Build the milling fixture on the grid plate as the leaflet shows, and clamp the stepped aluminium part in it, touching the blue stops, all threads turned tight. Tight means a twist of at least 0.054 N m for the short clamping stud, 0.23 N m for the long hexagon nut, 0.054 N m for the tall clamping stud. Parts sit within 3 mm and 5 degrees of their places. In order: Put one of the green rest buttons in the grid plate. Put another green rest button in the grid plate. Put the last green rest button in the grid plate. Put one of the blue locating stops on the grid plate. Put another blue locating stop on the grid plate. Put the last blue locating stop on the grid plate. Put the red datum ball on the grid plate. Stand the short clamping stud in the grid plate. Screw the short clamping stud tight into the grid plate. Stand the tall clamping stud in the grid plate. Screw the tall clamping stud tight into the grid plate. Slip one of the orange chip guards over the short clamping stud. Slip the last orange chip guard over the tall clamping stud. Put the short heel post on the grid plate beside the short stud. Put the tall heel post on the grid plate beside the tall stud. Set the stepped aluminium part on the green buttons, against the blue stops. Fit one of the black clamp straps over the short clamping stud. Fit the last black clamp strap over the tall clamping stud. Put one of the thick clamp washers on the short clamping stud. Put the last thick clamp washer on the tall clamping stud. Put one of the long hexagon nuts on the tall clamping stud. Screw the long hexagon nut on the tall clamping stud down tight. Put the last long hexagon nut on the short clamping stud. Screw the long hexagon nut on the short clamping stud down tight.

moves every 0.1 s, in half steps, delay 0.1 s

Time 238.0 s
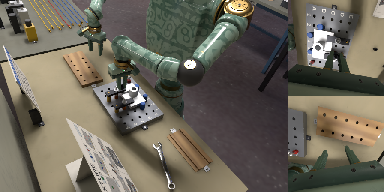C544 R451670506500600500415500553055e456611578 L487666438501600500416501446016e544606398

L474524522
L493526506
L502518498
hold
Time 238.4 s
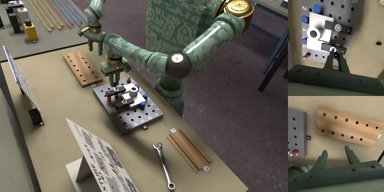C544 R451670505500600500415500553055e456611578 L482671443500600500416500445016e541609402

L502500500
hold
hold
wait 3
L503500504
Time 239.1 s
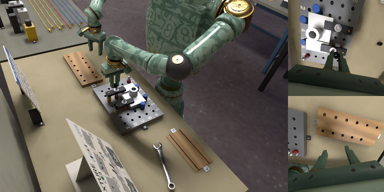C544 R451670506500600500415500553055e456611578 L482672442500600500416500445016e542609402

L507500505
L507500505
L505500505
hold
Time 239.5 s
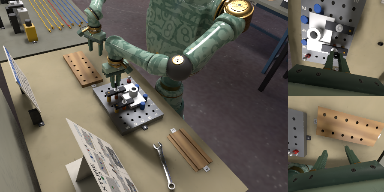C544 R451670506500600500415500553055e456611578 L483672443500600500416500445016e542609402

L503500504
L504500501
L504500501
L502500502
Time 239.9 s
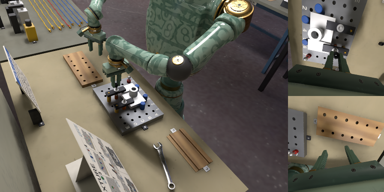C544 R451670506500600500415500553055e456611578 L483672444500600500416500445016e542610402

L502500502
L502500502
L502500502
L502502502
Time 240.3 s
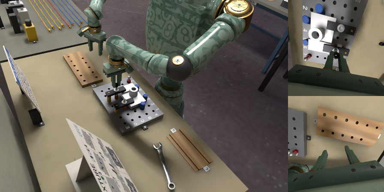C544 R451670506500600500415500553055e456611578 L484672444500600500416500445016e542610402

L502506502e498496500
L500510500e496492499
L500508500e496494499
L500504500502498500500e500498500
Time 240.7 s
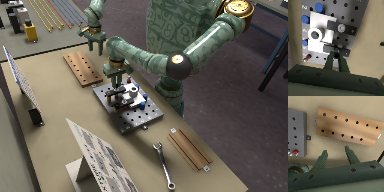C544 R451670506500600500415500553055e456611578 L484674444500600500416500445016e542609402

hold
L500500500500500500500
hold
hold
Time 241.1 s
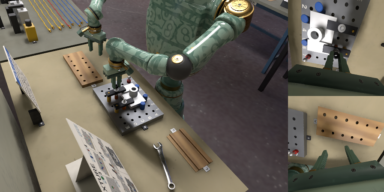C544 R451670506500600500415500553055e456611578 L484674444500600500417500445016e542609402

hold
L502502500
L502508500
L500510500
L500510500500508500500
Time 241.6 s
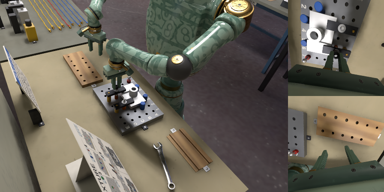C544 R451670506500600500415500553055e456611578 L484676444500600500417500445016e542610402

L500506500500548500500
L500502500500592500500
L500502500502612500500
L500502500502614500500
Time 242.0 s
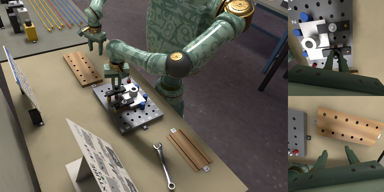C544 R451670506500600500415500553055e456611578 L484676444500600500400500499016e540605402

L502502500500614500500
L502500500500614500500
L502500498500614498500
L502500498500614498500
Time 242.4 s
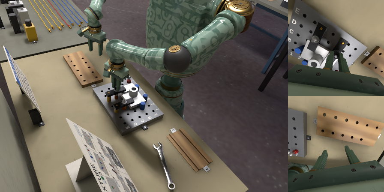C544 R451670506500600500415500553055e456611578 L484677444500600500435500576016e538599402

L502500498500614500500
L502500498500614500500
L502500498500614498500
L502500498500614498500
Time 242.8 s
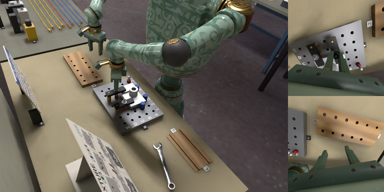C544 R451670506500600500415500553055e456611578 L484677445500600500527500596016e535593402

L502500498500614498500
L502500498500612498500
L502500498500614498500
L502500498500614500500
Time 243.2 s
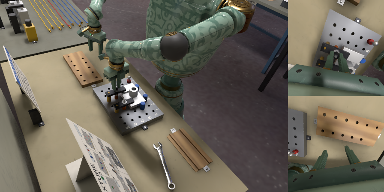C544 R451670506500600500415500553055e456611578 L484677445500600500586500551016e534588404

L501500496500614500500
L501500496500614498500
L501500496500614498500
L501500496500614498500
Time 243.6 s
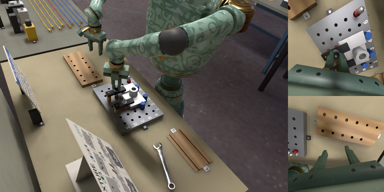C544 R451670506500600500415500553055e456611578 L484677445500600501595501468016e532585405

L501500496500614498500
L501500496500614500500
L499500496500614500500
L499500496498606498500
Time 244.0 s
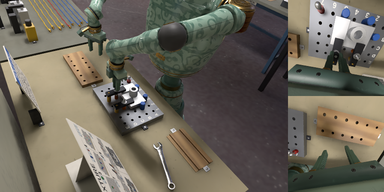C544 R451670506500600500415500553055e456611578 L484677445500600501536501407016e531582406

L499500496498566498500
L499500496500522500511
L499500496500504500500
L502500498498494498500
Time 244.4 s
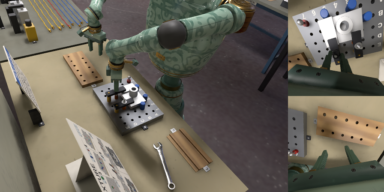C544 R451670505500600500415500553055e456611578 L484677444500600501507501400027e531581407

L502500502498454498500e502510498
L500498502498408500500
L500498500500386502500
L502500500500384502500
